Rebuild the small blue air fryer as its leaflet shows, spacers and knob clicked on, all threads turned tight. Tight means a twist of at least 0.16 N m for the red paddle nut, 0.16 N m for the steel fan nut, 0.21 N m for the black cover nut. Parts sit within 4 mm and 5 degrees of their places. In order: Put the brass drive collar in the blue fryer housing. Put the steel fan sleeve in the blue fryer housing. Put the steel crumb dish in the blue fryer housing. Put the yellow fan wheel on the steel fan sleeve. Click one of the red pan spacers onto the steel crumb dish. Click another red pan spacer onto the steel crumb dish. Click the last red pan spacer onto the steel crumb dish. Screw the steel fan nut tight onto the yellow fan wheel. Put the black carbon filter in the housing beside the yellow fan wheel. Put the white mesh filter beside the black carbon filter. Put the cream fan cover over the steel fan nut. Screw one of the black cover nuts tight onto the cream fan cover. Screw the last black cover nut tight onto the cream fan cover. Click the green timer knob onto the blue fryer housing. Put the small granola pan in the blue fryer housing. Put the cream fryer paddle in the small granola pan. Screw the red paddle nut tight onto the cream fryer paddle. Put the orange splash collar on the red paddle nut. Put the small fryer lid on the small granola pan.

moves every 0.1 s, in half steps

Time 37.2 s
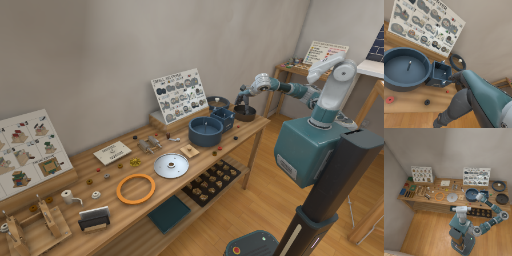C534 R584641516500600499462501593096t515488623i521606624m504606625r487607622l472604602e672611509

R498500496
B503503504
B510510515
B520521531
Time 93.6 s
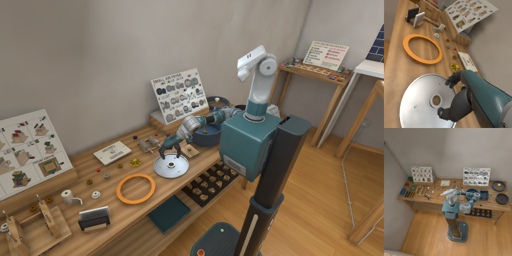C534 R484689454500600500401500490059t515510624i524583625m507584625r490540566l479539560e566654515

R499542498
R499520498
R501506497
hold
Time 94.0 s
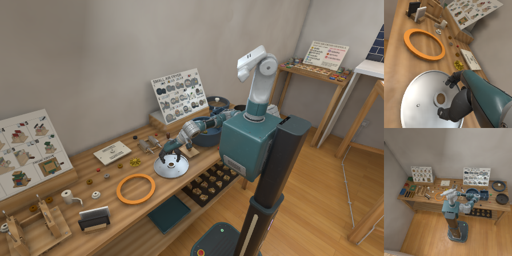C534 R484694454500600500401500490059t515510624i524583625m507584625r490540566l479539560e568657514

hold
R504516498e507500501
R508532499
R508536499
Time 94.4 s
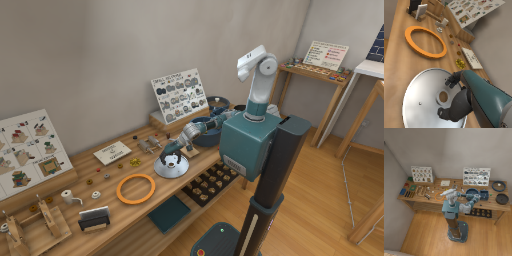C534 R485699454500600500401500490059t515510624i524583625m507584625r490540566l479539560e569658514

R504528498
R501516497
hold
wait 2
Rt501506500i500494500m500495500
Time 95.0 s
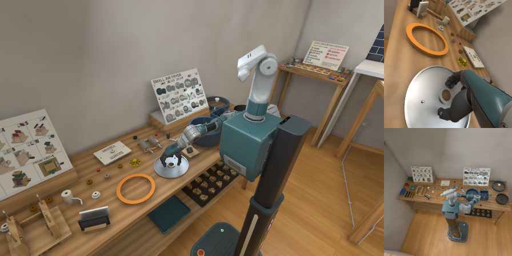C534 R485701454500600500401500490059t515510624i524583625m507584625r490540566l479539560e571659513

hold
hold
Ri500495500m500495500
Rt500505500i500495500m500495500
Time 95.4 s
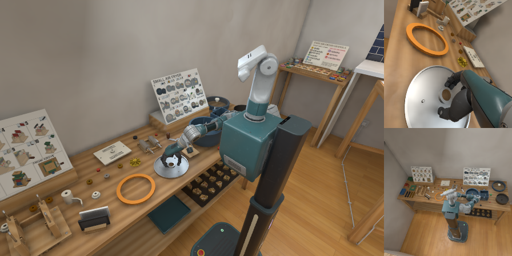C534 R486701454500600500401500490052t515511624i524577625m507579625r490540566l479539560e571659513

Rm500495500
Rt500505500i499500500m499500500
Rt500506500m500501500
hold
hold
Rt501506500
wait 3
Rt500506500
hold
hold
